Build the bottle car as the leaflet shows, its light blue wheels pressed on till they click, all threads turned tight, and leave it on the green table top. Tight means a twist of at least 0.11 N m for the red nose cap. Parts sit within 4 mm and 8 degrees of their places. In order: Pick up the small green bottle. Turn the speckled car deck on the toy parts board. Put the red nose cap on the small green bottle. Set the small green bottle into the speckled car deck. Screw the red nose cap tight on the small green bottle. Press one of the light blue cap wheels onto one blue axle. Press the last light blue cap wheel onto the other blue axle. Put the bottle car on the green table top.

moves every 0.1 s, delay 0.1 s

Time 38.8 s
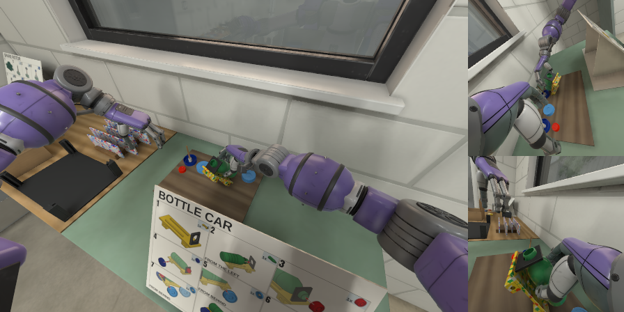C545 R490617351448585505472478593041t515520624i521575625m505575625r488572622e574573273 L427592352503600500401503490076t515499624i524408626m506407625r490460566e391554282

R514501509487507518500
R516499510488505519500
R516495509488503520500
R515484506489502519500
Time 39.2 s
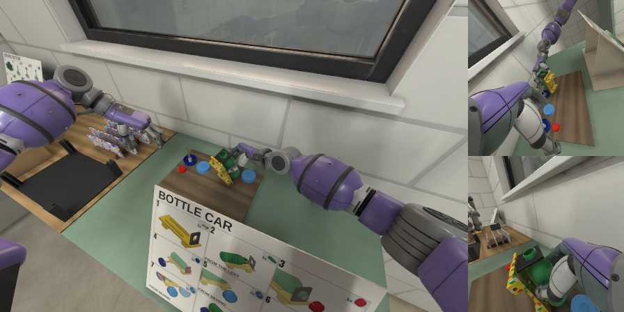C545 R496617355428569496485490598041t515520624i521575625m505575625r488573622e575574271 L427592352503600500401503490076t515499624i524408626m506407625r490460566e391554282

R513473500491501516500
R514460492495500509500
R515453484e535478493
R517451477e540471490
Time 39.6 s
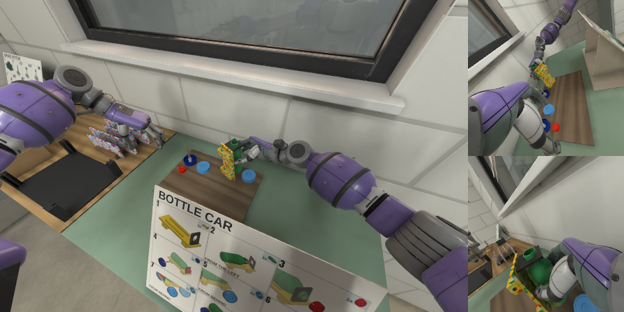C545 R502603353416554490488498599041t515520624i521575625m505575625r488573622e584571268 L427592352503600500401503490076t515499624i524408626m506407625r490460566e391554282

R518456474e538474486
R517468475e531482483
R515483477e523490483
R509492486e513495489
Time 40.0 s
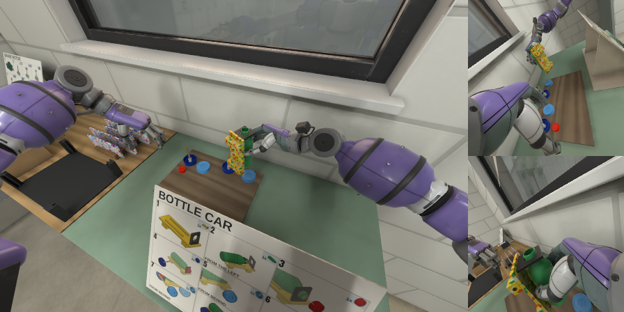C545 R509587343416554491488498599041t515520624i521575625m505575625r488573622e597563262 L427593352503600500401503490076t515499624i524408626m506407625r490460566e391554282

Re504499496
Rt503538486r500494499
hold
hold
